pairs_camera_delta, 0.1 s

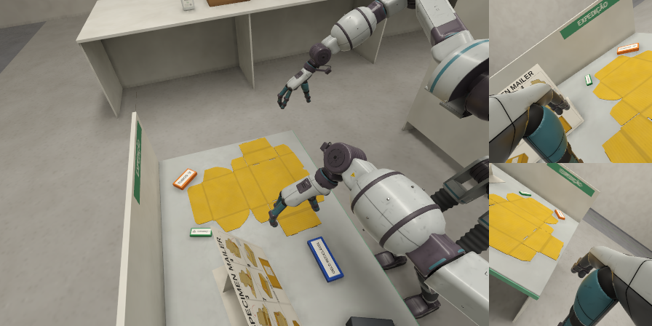R 262 -312 1356, 8 70 71, -97 22 -11, 119, tips 21 -14 152, 30 130 154, 6 130 155. L 161 159 840, 8 70 71, 97 -23 11, 119, tips 22 14 152, 30 -130 154, 6 -130 154. Base. Camera 904, -8 -70 -71

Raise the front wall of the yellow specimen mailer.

R: position x=+0 y=+0 z=+1 rotation rx=-0.1 ry=+0.0 rz=+0.0 | L: position x=+0 y=-1 z=+1 | base forward=-6 left=-35 turn_left=+0.6
